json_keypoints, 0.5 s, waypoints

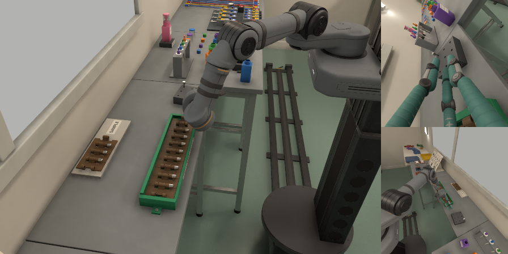R 554 75 81, 19 -93 -32, -95 -9 -29, 19. Base. Camera 380 1144 721, 14 -79 -59, -98 -18 0
{"arm": {"points": [531.2, 186.0, 119.2, 572.9, 76.5, 86.7, 535.4, 72.8, 75.1]}, "base": [0.0, 0.0, 0.000]}

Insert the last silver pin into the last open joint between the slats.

{"arm": {"points": [596.6, 107.0, 172.0, 583.2, 15.6, 92.8, 548.5, 33.7, 87.6]}, "base": [0.0, 0.5, 0.000]}
